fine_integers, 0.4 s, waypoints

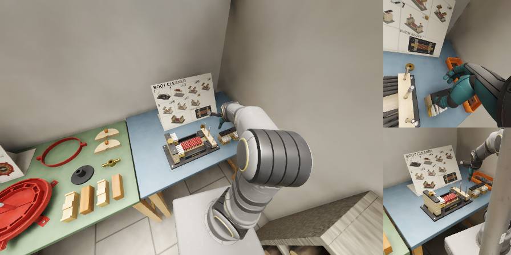R 461 -136 147, 5 11 -99, 78 -62 -3, 44, tips 12 11 104, 20 67 105, 5 68 105. Base. Camera 16 140 658, 66 -16 -74, -23 -97 0
46072,-13599,14743,-27573,-13292,-1445,4417,1211,1074,10402,2018,6730,10526,531,6773,10500,0,0,0

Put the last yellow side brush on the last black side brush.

46459,-17877,12593,-24048,-19620,-493,4418,1216,1085,10404,2018,6744,10526,526,6725,10495,21,12,0
